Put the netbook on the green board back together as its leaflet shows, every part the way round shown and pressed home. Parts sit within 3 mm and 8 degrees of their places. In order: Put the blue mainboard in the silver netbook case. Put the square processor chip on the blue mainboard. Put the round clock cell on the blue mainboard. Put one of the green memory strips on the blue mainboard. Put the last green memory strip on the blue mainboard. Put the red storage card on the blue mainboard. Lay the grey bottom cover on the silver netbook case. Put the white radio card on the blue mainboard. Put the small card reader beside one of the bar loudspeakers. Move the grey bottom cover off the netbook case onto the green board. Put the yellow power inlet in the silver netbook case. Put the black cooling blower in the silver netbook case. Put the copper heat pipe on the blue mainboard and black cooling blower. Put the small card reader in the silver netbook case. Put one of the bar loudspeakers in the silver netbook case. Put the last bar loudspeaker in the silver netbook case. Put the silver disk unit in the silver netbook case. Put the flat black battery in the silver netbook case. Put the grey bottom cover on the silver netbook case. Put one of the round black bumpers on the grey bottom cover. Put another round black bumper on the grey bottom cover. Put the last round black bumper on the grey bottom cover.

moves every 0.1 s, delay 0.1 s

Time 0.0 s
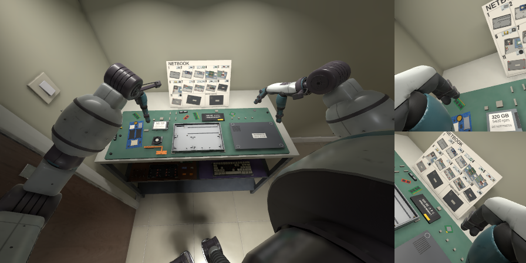C552 R585617376500600501457500590119t521487652i530630654m506630655e653604262 L438620378500600500542500409119t521513652i530370654m506370654e385610269 E474552

hold
B500498496
B499493486
B498485471
B497477456
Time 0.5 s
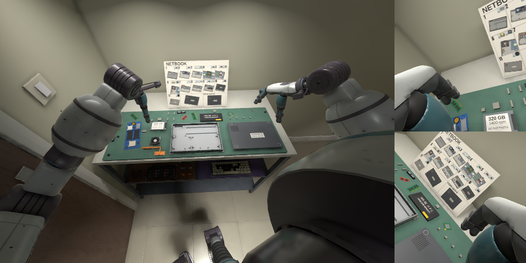C552 R586617376501600501457500590119t521487652i530630654m506630655e655603262 L439620378501600500542499409119t521513652i530370654m506370654e386610269 E474552

B496471444
B495467436
B495466432
B495466432
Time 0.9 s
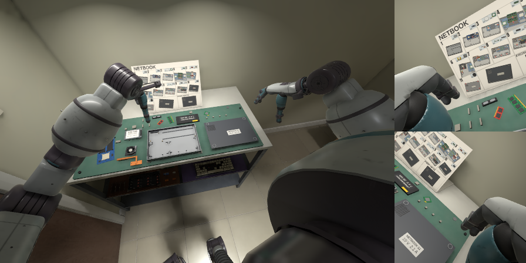C552 R585617376500600500457500590119t521487652i530630654m506630655e653604261 L438620378500600499542499409119t521513652i530370654m506370654e384610269 E474552

B495467435
B496470441
B497475450
B498481463
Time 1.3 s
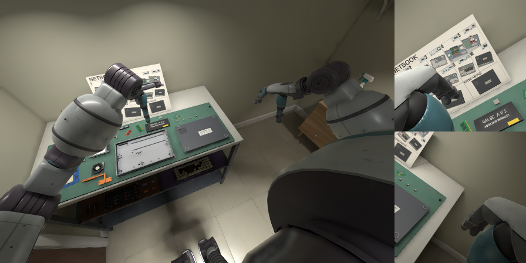C552 R585617376500600501457499590119t521487652i530630654m506630655e652604262 L438620378500600499542500409119t521513652i530370654m506370654e384610269 E474552

B498489478
hold
hold
hold
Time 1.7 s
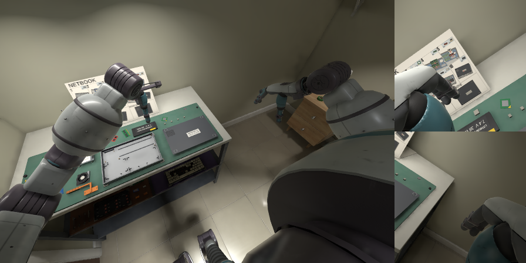C552 R585617376500600501457499590119t521486652i530630654m506630655e653604262 L438620378500600500542500409119t521513652i530370654m506370654e384610270 E474552

hold
hold
hold
hold
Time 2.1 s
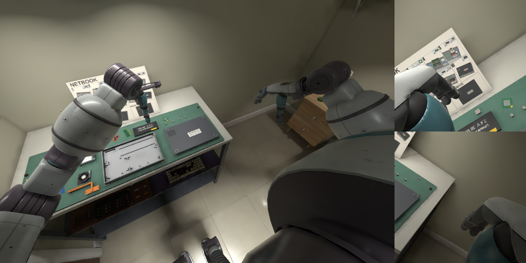C552 R585617376500600500457500590119t521486652i530630654m506630655e653604262 L438620378500600500542500409119t521513652i530370654m506370654e384610269 E474552

hold
hold
hold
E501500
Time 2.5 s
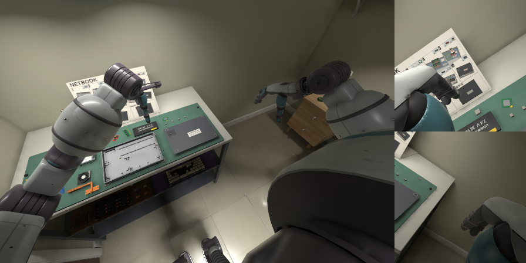C552 R585617376500600501457500590119t521486652i530630654m506630655e653604262 L438620378500600500542500409119t521513652i530370654m506370654e385610269 E474552

E514496
E541488
E576478
E605470
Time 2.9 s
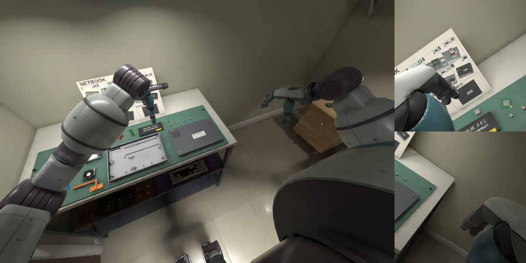C550 R602618364500600501469500595119t521486652i530630654m506630655e656604242 L457620384500600500531500405119t521513652i530370654m506370654e390610283 E481550

E619466
E613467
E588475
hold
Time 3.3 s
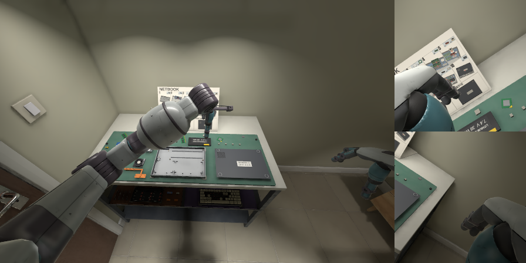C542 R650620303500600500514500599119t521486652i530630654m506630655e644607171 L529623386500600500485500401119t521513652i530370654m506370654e424613325 E508542

hold
hold
hold
hold
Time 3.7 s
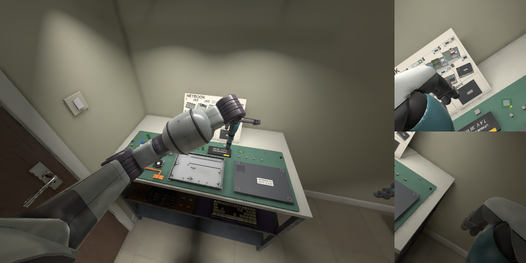C541 R656621290500600500523500597119t521486652i530630654m506630655e639607159 L543623383500600500477500403119t521513652i530370654m506370654e433613331 E513541

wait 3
Li498500500m500515500
Li495500500m500548488
Li493500499m502568459
Li494500499m503553443
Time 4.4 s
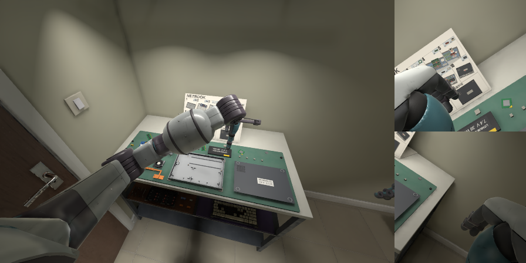C541 R656621290500600500523500597119t521486652i530630654m506630655e639607159 L543623383500600500477500403097t521514652i525371653m506422638e433613331 E513541

Lm503524455
hold
Lm500501494
hold
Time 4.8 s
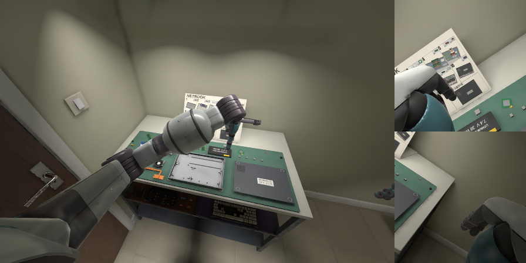C541 R656621290500600500523500597119t521486652i530630654m506630655e639607159 L543623383500600500477500403085t521514652i522371653m509446593e433613331 E513541

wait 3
Ri499500500m500494500
Ri496500500m500465495
Ri494500499m501435470
Ri493500499m502439449
Rm503466449
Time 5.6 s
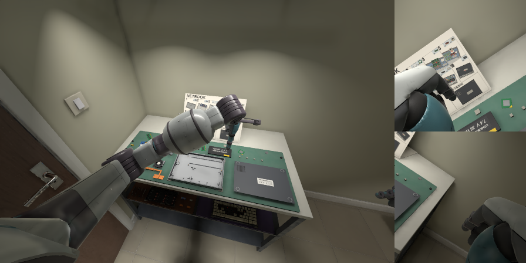C541 R656621290500600500523500597095t521486652i525629653m506575635e639607159 L543623383500600500477500403085t521514652i522371653m509446593e433613331 E513541

Rm502489470
hold
Rm500499496
hold
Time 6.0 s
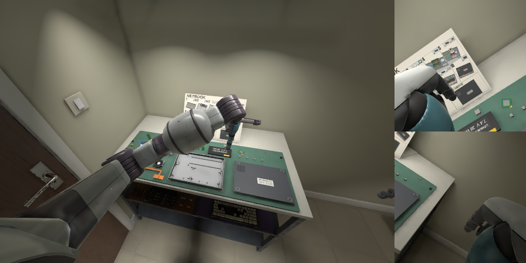C541 R656621290500600500523500597085t521486652i521630653m509554594e639607159 L543623383500600500477500403085t521514652i522371653m509446593e433613331 E513541

hold
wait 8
L492499499
L483498498
L471496497499499499500
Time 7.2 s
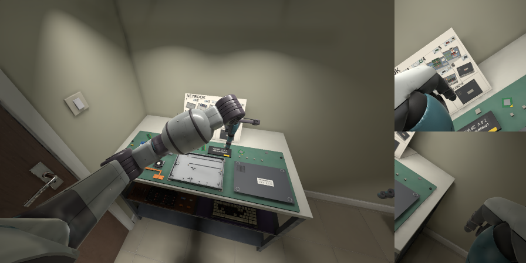C541 R656621290500600500523500597085t521486652i521630653m508554593e638607158 L539623383500600500477500403085t521514652i522371653m509446593e430614331 E513541

L462494495
L450492494499499499500
L442491493498499500500e448495487
L437492493498499500500e443492483
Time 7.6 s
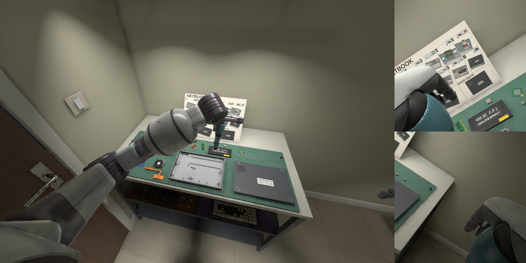C541 R656621290500600501523499597085t521486652i521630653m508554593e638607158 L521620380501600498478499402085t521514652i522371653m509446593e413614326 E513541

L435490493498499499500e442490480
L435491493498499499500e441489476
L435491493498499499500
L435490493498499500500
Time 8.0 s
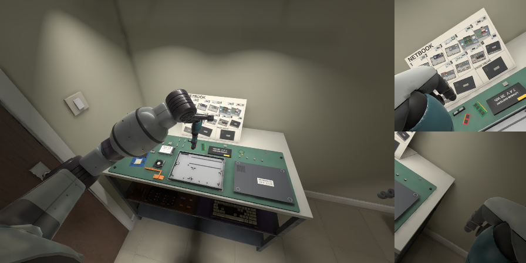C541 R656621290500600501523499597085t521486652i521630653m508554593e638607158 L495616378503600497479498402085t521514652i522371653m509446593e389609317 E513541

L438491493497499500500
L446492493498499500500
L455493495498499499500
L467495497
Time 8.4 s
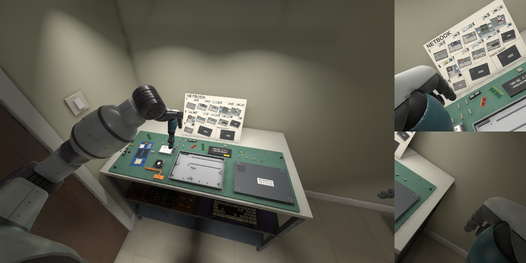C541 R656621290500600501523499597085t521486652i521630653m508554593e639607159 L473613375504600495481496402085t521514652i522371653m509446593e369602305 E513541

L477497498499499500500
L489499499
L496499500
L500500500
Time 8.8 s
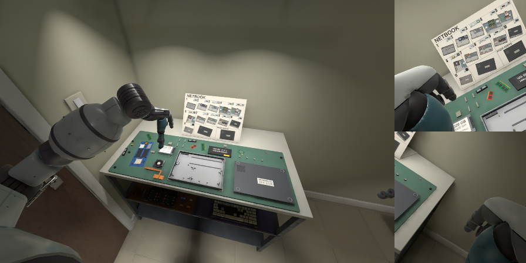C541 R656621290500600500523500597085t521486652i521630653m508554593e638607158 L466612374504600494481495402085t521514652i522371653m509446593e364599301 E513541

hold
hold
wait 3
Le507511499
Le515524497
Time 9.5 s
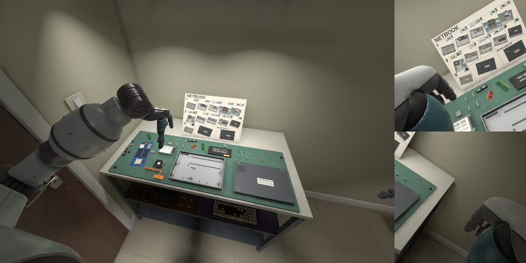C541 R656621290500600500523500597085t521486652i521630653m508554593e639607159 L466612374504600494481495402085t521514652i522371653m509446593e365600301 E513541

Le521533496
Le524533497
Le526533497
Le528532497
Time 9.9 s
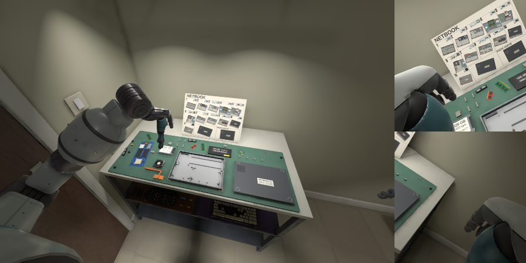C541 R656621290500600500523500597085t521486652i521630653m508554593e639607158 L466612374505600494481495402085t521514652i522371653m509446593e374613299 E513541

Le530531497
Le532530497
Le534529497
Le534527497
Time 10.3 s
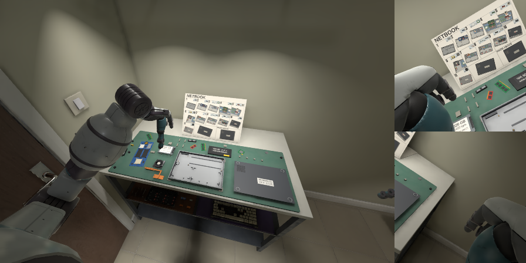C541 R656621290500600500523500597085t521486652i521630653m508554593e639607159 L466612374505600494481495402085t521514652i522371653m509446593e386626297 E513541

Le524518499
hold
hold
hold
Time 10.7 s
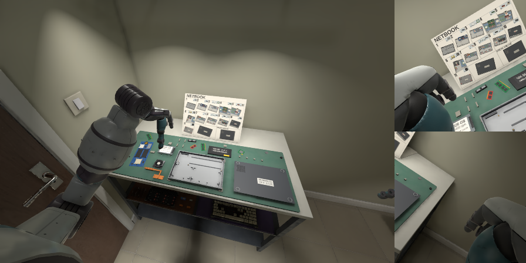C541 R656621290500600500523500597085t521486652i521630653m508554593e638607158 L466612374504600494481495402085t521514652i522371653m509446593e392631297 E513541

hold
hold
hold
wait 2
R494498503t500503501i500490502 L492499499t500497501i500510502e486492497
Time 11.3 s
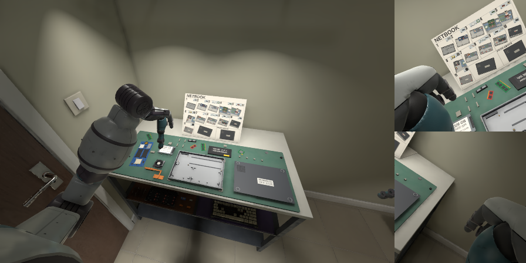C541 R656621290500600500523500597085t521486652i521630653m508554593e638607158 L466612374504600494481495402085t521514652i522371653m509446593e392631297 E513541

R486495507499501501500t500506501i500487502 L483497498t500494501i500513502e469482494
R477490512499501502500t500509501i500486501 L471495497499499499500t500491501i500514501e452471489
R469488516499501502500t500510500i500489500 L461495496t500490500i500511500e451472482
R460484521498502503500t500510500i500490500 L449493495t500490500i500510500
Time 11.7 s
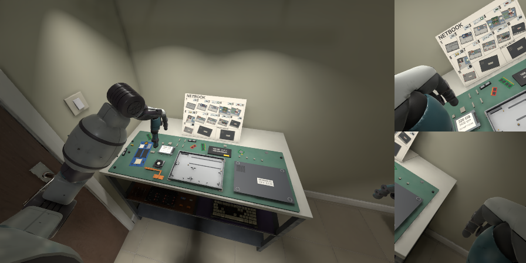C541 R648617294498600499524501597067t522496653i521612654m508554593e642605163 L456610373504600493482494402067t522504653i522388654m509446593e376621293 E513541

R453482525498502503500t500510500i500490497 L442491493498499499500t500490500i500510497
R449480528498502504500t500510500i501490491 L437490493498499499500t500490500i501511491
R449480528498502504500t500510499i502490486 L437490493498499499500t500490500i502510486
R455482525498502504500t500510495i502491485 L443492494499499499500t500490495i502509485
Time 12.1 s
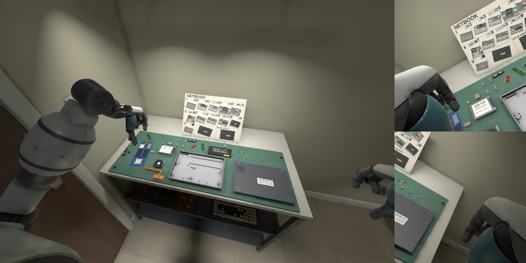C541 R628610305494600496527505596046t522509653i523597645m508554593e655593177 L431607370506599491483493402046t522491653i523403645m509446593e361615279 E513541

R462485521498501503500t501511487i502491490e528452534 L451493494499499499500t501489487i502508490e485495475
R467487518498501503500t502511482i502491496 L457494495t502490483i502509496e490498480
R473489514499501503500t501509486i501490499 L462494495499499500500t501491485i501510499e493498484
R479492511500501503500t501508493i501495500 L466494496t501492492i501505500
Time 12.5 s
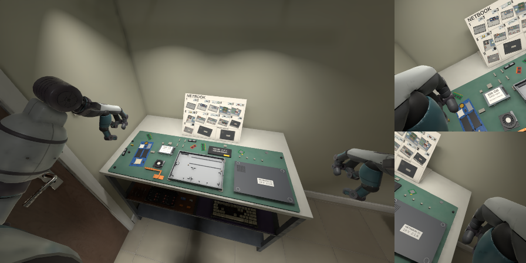C541 R614604312491599494529509595025t524524635i525585635m508554593e665572190 L413604368507599491484492402026t524477636i525415635m509446593e356614269 E513541

R483494509t500509498i500496500e504491518 L468495496498499500500t500491497i500504500
R484493509500500502500t500508499i500498500e500512522 L468495496t500492499
R484493510500500502500 L465495496t500494500
R485495509499501502500 L463494496499500500500t500498500
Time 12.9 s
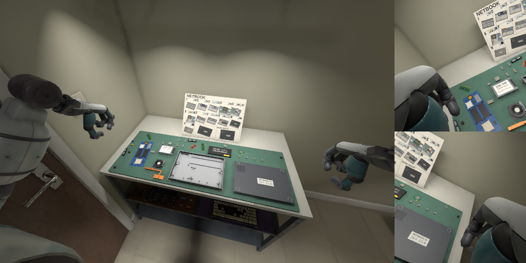C541 R607602316488599494529510595014t524533633i526581635m508554593e666574199 L400602367508599489485490402015t524467633i526419635m509446593e354613265 E513541

R490497505t500501500 L468495497t500498500
Rt500501500 L477496498t500501499i500502499
Rt500497500i500499500 L489498498500499500500t501497499i501505498m500500497
Rt501501499i501497499m500500499 L497499499t500501500i500501500m500500499
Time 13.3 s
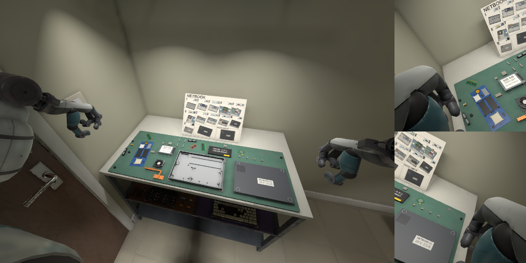C541 R604601317487599493530511595013t524534633i526581635m508554593e666577203 L390600366509599488485490402012t524466633i526421634m509446592e353612262 E513541

Rt501502500i500500499m500500501 Lt500497500i500501500m500500499
Rt500502500i500501500m500500501 Lt500500501i499497501m500500502
hold
Lt500502502i499496503
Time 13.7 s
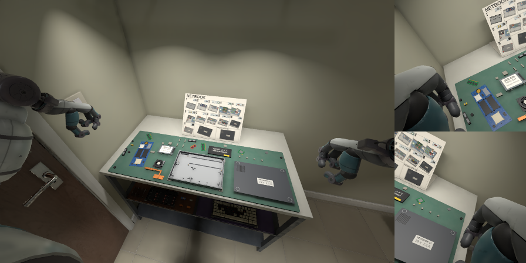C541 R604601317487599493530511595012t524535633i526581635m508554593e665577203 L390600366508599488486490402011t524465633i526420635m509446593e353613262 E513541

Lt500509510i497486513
Lt501527519i496469519
Lt500538517i497459513
Lt499532508i499468502
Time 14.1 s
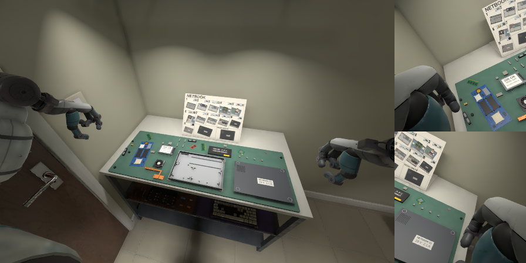C541 R604601317487599493530511595012t524535633i526581635m508554593e665577203 L390600366508599488486490402055t525491653i521385655m509446593e353613262 E513541

Lt497521500
Lt498510498
Lt498506499i500496499
hold
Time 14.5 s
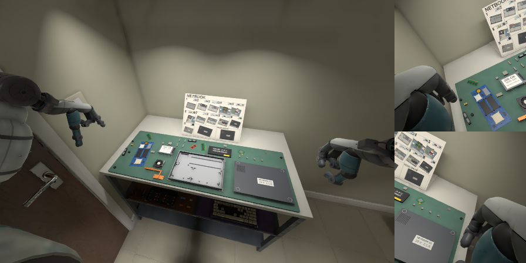C541 R604601317487599493530511595012t524535633i526581635m508554593e666577203 L390600366508599488486490402082t522513652i521374654m509446593e353613262 E513541

hold
hold
L502505503500496500500t500496501i500503501
L504511507500492500500t500493502i500507502
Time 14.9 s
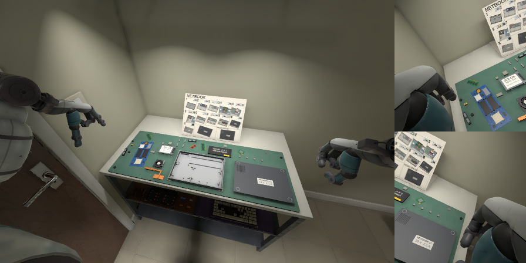C541 R604601317487599493530511595012t524535633i526581635m508554593e666577203 L390601366509599489487490401084t521513652i521371653m509446593e353613262 E513541

L507519512501486500500t500490501i500510501
L509524517501481500500t500489501i500510501
L512533522502474500500t500489500i500509500
L515539526502470500500t500490500i500509500
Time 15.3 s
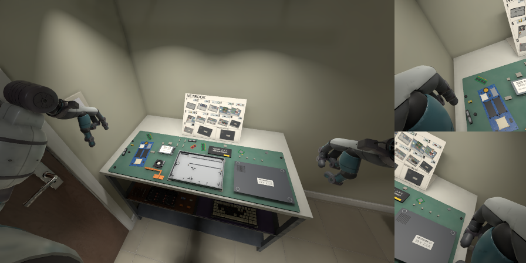C541 R604601317487599493530511595012t524535633i526581635m508554593e666577203 L393610373512599492513490401064t521499654i521384655m509446593e356617263 E513541

L517545527503467500500t500491500i500510500
L517546528503466500500t500490500i500510500e531528516
L517547528503465501500t500491500i500510500e537530519
L518548529503465501500t500491500i500511500
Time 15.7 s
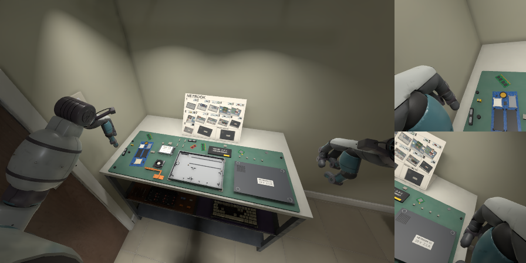C541 R604601317487599493530511595012t524535633i526581635m508554593e666577203 L400629384514599500556492418045t521487654i521398655m509446593e368627269 E513541

L518549529503466502500t500492500i500510500
L519551529502466502500t500492500i500505500
L518550528502466502500t500500499i500503500
L518548527502467503500t501491498i502513498m500500497
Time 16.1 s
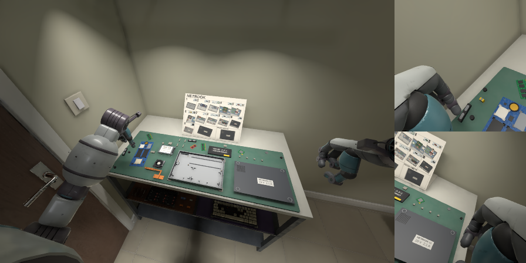C541 R604601317487599493530511595012t524535633i526581635m508554593e666577203 L407648396511599509588494453033t521479653i522406655m509446593e388638279 E513541

L516543524501471503500t500499500i500501500m500500499e547513527
L514535520501476503500t500497500i500502500e539508524
L510526515501482502500t500501501i499494501m500500502
L507519510501488501500
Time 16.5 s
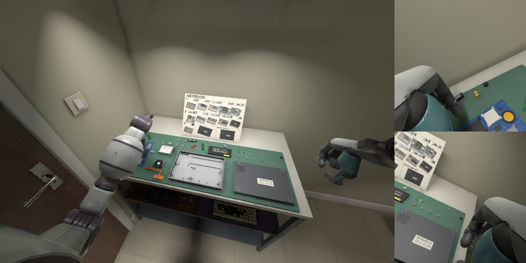C541 R604601317487599493530511595012t524535633i526581635m508554593e665577203 L412663404505599513599497486028t521476653i522410655m509446592e405642288 E513541

L503510505501494501500
L501504501500498501500
R500500500
hold
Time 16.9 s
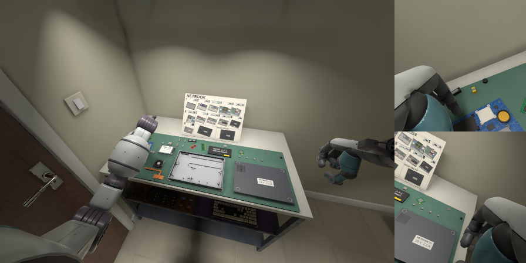C541 R604601317487599493530511595012t524535633i526581635m508554593e666577203 L413666406503599513600498491029t522476654i522407655m509446593e408643290 E513541

hold
L500504501
L500509501
L500514501
L500515502
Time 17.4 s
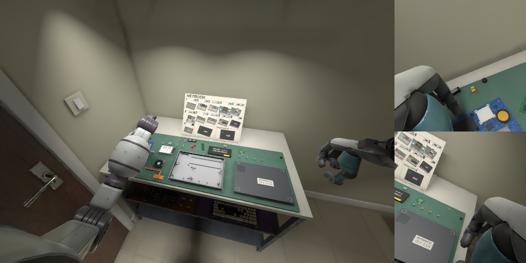C541 R604601317487599493530511595012t524535633i526581635m508554593e665577203 L413668406503599513600498491029t522476654i522407655m509446593e408643289 E513541

L500514502
L500512501
L500509500
L500506499
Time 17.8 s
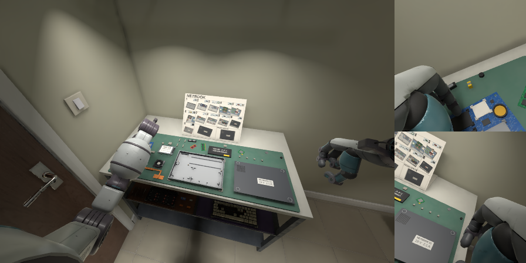C541 R604601317487599493530511595012t524535633i526581635m508554593e666577203 L413673407503599513600498491029t522476654i522407655m509446593e409644288 E513541

hold
hold
L500502500
hold
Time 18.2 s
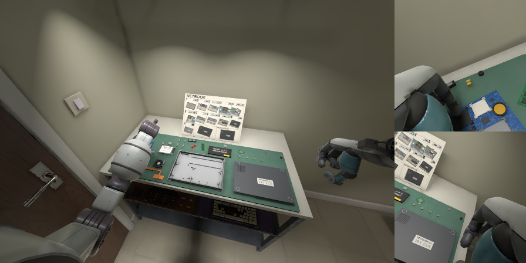C541 R604601317487599493530511595012t524535633i526581635m508554593e665577203 L413674407502599513600499491029t522476654i522408655m509446593e409644288 E513541

hold
Lt500495500i500504500
Lt500493500i501506500
hold
Lt500497499i500503499
L500503500t500492498i501507498m500500498
Lt500488498i501512498m500501496
L500504500t501486497i502514498
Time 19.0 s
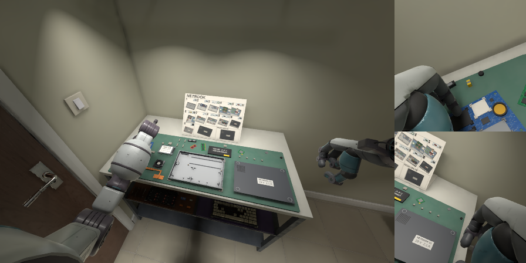C541 R604601317487599493530511595012t524535633i526581635m508554593e665577203 L413674407503599513600499491027t522475654i522408655m509446591e409644288 E513541

Lm500500496
Lm500500496
Lm500500496
Lm500500496
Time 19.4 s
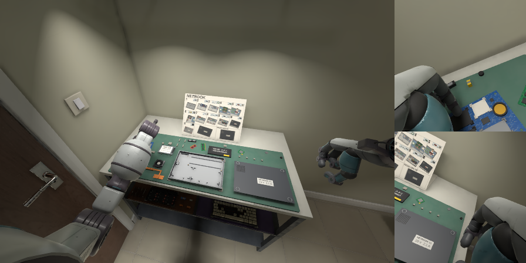C541 R604601317487599493530511595012t524535633i526581635m508554593e665577203 L413674407502599513600499491027t522475653i522408655m509446586e409644289 E513541

hold
Lm500500496
L501503500
Lm500499497
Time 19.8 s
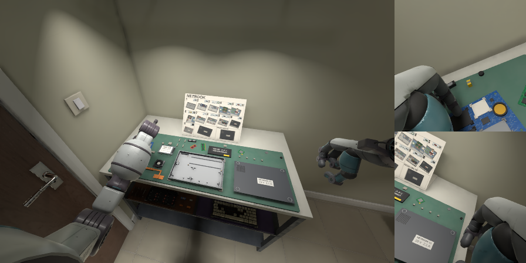C541 R604601317487599493530511595012t524535633i526581635m508554593e665577203 L413674407502599513600499491027t522475653i522408655m509446581e409644288 E513541

hold
hold
L500500500m500499499
L500496500
L502487500
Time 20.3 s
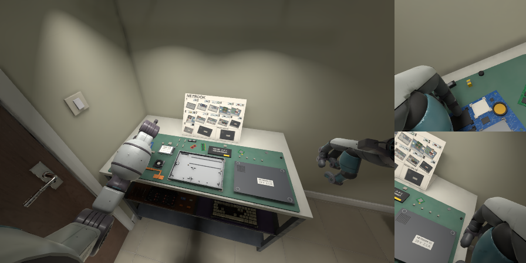C541 R604601317487599493530511595012t524535633i526581635m508554593e666577203 L413674406502599513600499491028t522474653i522408655m509444579e409644288 E513541

L506478499500502500500
L517475496500508500500
L530478493500514500500
L541482490500520500500e494501494
